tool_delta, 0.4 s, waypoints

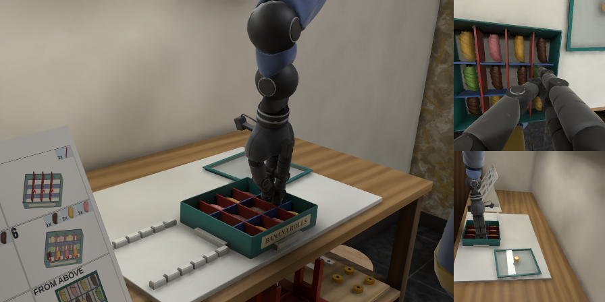R 101 469 1038, 0 97 24, 70 -18 69, 0, tips 0 24 173, 15 26 191, -15 26 191. Base. Camera 533, 2 34 94, 100 -5 0

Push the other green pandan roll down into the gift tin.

R500490500500500500500t500523483i500486498m500478495 B500500500
